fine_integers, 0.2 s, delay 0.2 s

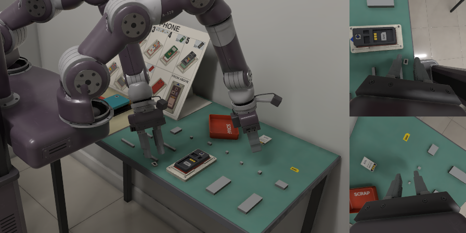R 472 -435 78, 22 -26 -94, -74 -67 1, 33. L 259 -229 48, -14 -49 -86, -96 26 1, 33. Base. Camera -434 -908 715, 66 57 -49, 68 -74 4
47249,-43462,7774,27030,-11956,4721,3313,25931,-22935,4807,16321,-21292,4322,3297,0,0,0

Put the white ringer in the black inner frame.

52831,-51400,5927,22384,-18061,3954,3313,26024,-23488,3427,16320,-21253,4432,3297,-2,3,-1
